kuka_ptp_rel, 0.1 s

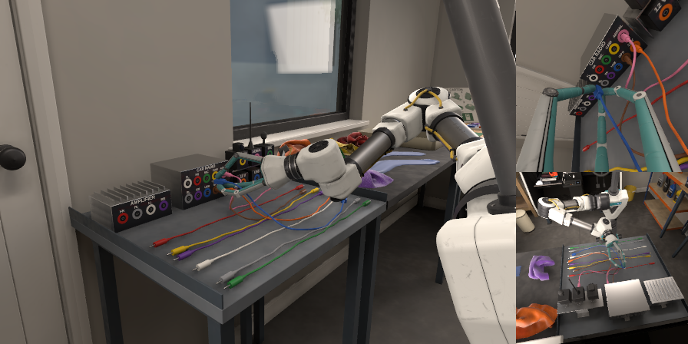R joints 146 49 -133 136 12 -59 -71, 748 -79 84, 92 23 -33, -32 -9 -94, 8, tips 0 -21 199, 4 2 199, -5 2 199. Torso joints 100. Base. Camera 88 522 357, 64 -72 -26, -75 -66 0

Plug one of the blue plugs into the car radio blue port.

PTP_REL {A1 -3.91, A2 -1.68, A3 2.24, A4 -1.69, A5 -0.11, A6 -4.91, A7 0.71}
GRIP(0.0)
